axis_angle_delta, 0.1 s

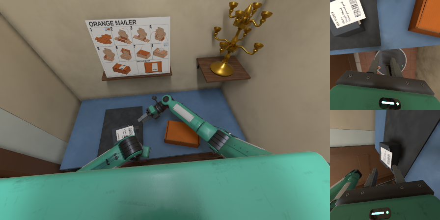R 525 109 1010, -32 83 -45, 31 -36 -88, 45. L 318 105 1027, 18 -4 -98, -23 -97 0, 34. Base. Head -5 56. Camera 125 -4 1703, 56 -5 -83, -8 -100 0

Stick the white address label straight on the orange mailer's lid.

right position: -1.4 2.7 0.1; rotation: -0.28 0.96 0.00 7.0
left position: 0.0 -0.1 -0.1; rotation: 0.66 -0.04 -0.75 0.3
base: 0.0 0.0 0.0
head: -0.1 0.0
